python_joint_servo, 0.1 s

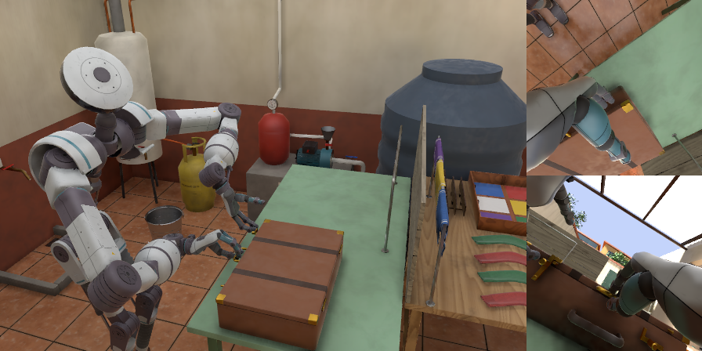R joints 81 35 -114 124 -50 -99 105, 594 -10 125, 86 5 -51, 51 4 86, 6, tips 22 43 153, 30 70 155, 6 69 155. L joints 100 58 -104 137 31 -76 -90, 606 201 177, 96 -1 -27, 27 -1 96, 110, tips 21 8 153, 30 -123 155, 4 -122 155. Torso joints 498. Base. Camera 1132 -1256 1114, -29 85 -44, 95 31 -2
right.servo_j([1.406, 0.614, -1.990, 2.159, -0.865, -1.723, 1.839])
right.gripper.move(0.006)
right.move_thumb(0.022, 0.043, 0.153)
right.move_index(0.030, 0.070, 0.155)
right.move_middle(0.006, 0.069, 0.155)
left.servo_j([1.751, 1.020, -1.817, 2.393, 0.543, -1.322, -1.577])
left.gripper.move(0.110)
left.move_thumb(0.021, 0.008, 0.153)
left.move_index(0.030, -0.123, 0.155)
left.move_middle(0.004, -0.122, 0.155)
torso.move(0.498)
base.move(0.000, 0.000, 0.000)

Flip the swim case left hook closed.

right.servo_j([1.401, 0.617, -1.991, 2.178, -0.873, -1.735, 1.822])
right.gripper.move(0.008)
right.move_thumb(0.022, 0.041, 0.152)
right.move_index(0.030, 0.072, 0.154)
right.move_middle(0.006, 0.072, 0.154)
left.servo_j([1.751, 1.045, -1.818, 2.405, 0.541, -1.313, -1.585])
left.move_thumb(0.021, 0.007, 0.153)
left.move_middle(0.004, -0.123, 0.155)
